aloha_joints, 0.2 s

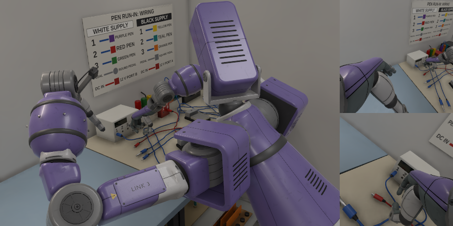R joints 145 42 -120 103 70 -45 61, 608 -125 835, -1 7 -100, 98 21 0, 11, tips 18 29 106, 18 66 107, 6 43 75, -10 40 66. L joints 121 77 -45 114 108 -81 44, 451 232 1077, -8 -49 -87, -99 17 0, 96, tips 15 12 123, 21 -106 124, 4 -106 125, -13 -107 122. Torso joints 277. Base. Camera -259 741 1456, 58 -71 -40, -79 -62 -5
[2.115, 1.338, -0.784, 1.993, 1.891, -1.411, 0.759, 1.00, 0.015, 0.012, 0.123, 0.021, -0.106, 0.124, 0.004, -0.106, 0.125, -0.013, -0.107, 0.122, 2.537, 0.736, -2.090, 1.790, 1.221, -0.778, 1.073, 0.11, 0.018, 0.029, 0.106, 0.018, 0.066, 0.107, 0.006, 0.043, 0.075, -0.010, 0.040, 0.066, 0.277, 0.000, 0.000, 0.000]

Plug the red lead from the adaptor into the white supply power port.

[2.114, 1.339, -0.785, 1.992, 1.892, -1.411, 0.758, 1.00, 0.015, 0.012, 0.123, 0.021, -0.106, 0.124, 0.004, -0.106, 0.125, -0.013, -0.107, 0.122, 2.519, 0.711, -2.084, 1.803, 1.167, -0.801, 1.161, 0.12, 0.018, 0.028, 0.106, 0.018, 0.066, 0.107, 0.006, 0.043, 0.075, -0.010, 0.040, 0.066, 0.277, 0.000, 0.000, 0.000]
